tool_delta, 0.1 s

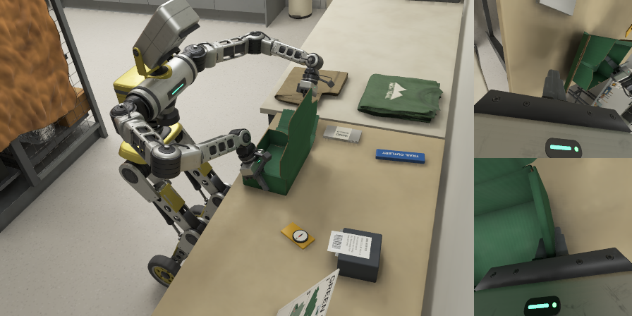R 0 1068 1115, 37 91 -18, -44 0 -90, 9. L 173 1028 1489, -27 78 -56, -35 -63 -70, 0. Base. Camera 1889, -6 64 77, 100 10 0

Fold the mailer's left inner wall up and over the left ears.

R498499507500501500497 L499501535490500499500 B500500500
